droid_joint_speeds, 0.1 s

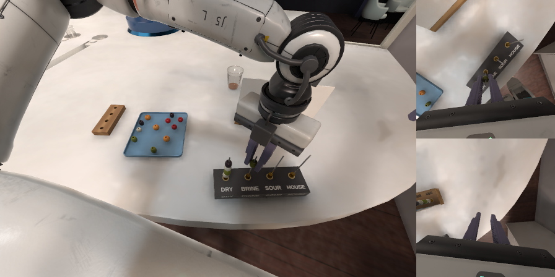R joints -66 146 60 42 115 -94 -162, 599 -395 177, 0 0 -100, -24 -97 0, 30. L joints 117 10 -105 103 -66 75 64, 364 -15 113, 0 0 -100, -38 -93 0, 18. Torso joints 401. Base. Head 20 51. Camera 142 26 444, 60 22 -77, 34 -94 0

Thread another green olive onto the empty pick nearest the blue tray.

[0.00, 0.00, 0.00, 0.00, 0.00, 0.00, 0.00, 0.77, -0.18, -0.03, -0.18, 0.07, -0.23, -0.21, 0.09, 0.91, 0.000, 0.000, 0.000, 0.00, 0.00, 0.00]
